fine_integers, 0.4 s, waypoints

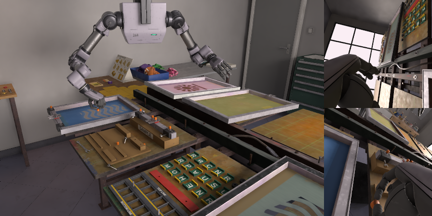R 342 -343 114, 0 0 -100, 14 99 0, 1, tips 15 34 109, 22 55 110, 5 44 64, -12 42 56, -28 39 51. L 427 414 282, 42 53 -74, -90 36 -26, 96, tips 15 12 123, 26 -105 124, 5 -106 125, -16 -106 122, -40 -102 103. Base. Camera 1779 -321 668, -90 23 -36, 25 97 0
34225,-34344,11440,-2126,-31332,-37,115,1495,3369,10866,2158,5523,11022,500,4445,6351,-1169,4196,5592,-2760,3948,5116,42699,41353,28199,-14441,19343,2334,9600,1503,1199,12309,2592,-10544,12443,500,-10620,12530,-1612,-10634,12168,-3973,-10203,10318,0,0,0

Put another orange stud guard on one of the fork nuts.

25564,-47500,11475,4349,-31060,-40,52,1615,3926,10638,2060,5016,10749,500,4452,6352,-1151,4161,5647,-2736,3955,5109,42686,41333,28198,-14442,19322,2357,9600,1500,1195,12309,2592,-10540,12444,500,-10617,12531,-1612,-10633,12168,-3972,-10201,10319,3,-3,0
